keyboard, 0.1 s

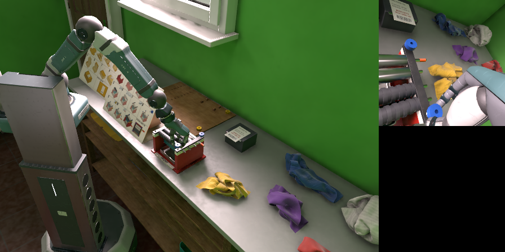R -30 870 1042, -14 99 0, 96 13 -26, 10, tips 15 28 125, 15 62 126, 6 45 62. Base. Camera 1890, 1 59 80, 100 -2 0

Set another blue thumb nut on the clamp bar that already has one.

> d1 f3 x10
